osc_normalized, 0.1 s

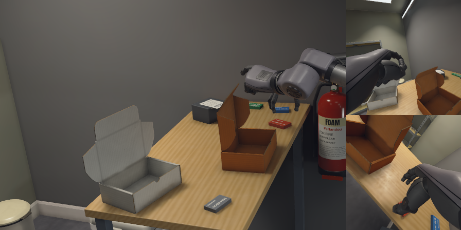R 340 -318 956, 1 1 -100, 100 10 1, 72, tips 15 4 124, 24 90 125, 5 90 125, -15 91 122, -36 87 110. L 400 173 1202, 26 -69 -68, -78 26 -57, 0, tips 32 -78 94, 27 -111 121, 5 -40 64, -11 -37 59, -27 -36 54. Base. Camera 269 1634 1665, 25 -91 -34, -97 -23 -11

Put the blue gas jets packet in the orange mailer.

[-0.001, -0.067, -0.008, 0.001, 0.007, -0.111, -0.50, 0.000, 0.000, 0.000, 0.000, 0.000, 0.000, 0.000, 0.000, 0.000, 0.000, 0.000, 0.000, 0.000, 0.000, 0.000, 0.000, 0.000, 0.000, 0.000, 0.000, 0.000, 1.00, 0.000, 0.000, 0.000, 0.000, 0.000, 0.000, 0.000, 0.000, 0.000, 0.000, 0.000, 0.000, 0.000, 0.000, 0.000, 0.000, 0.000, 0.000]
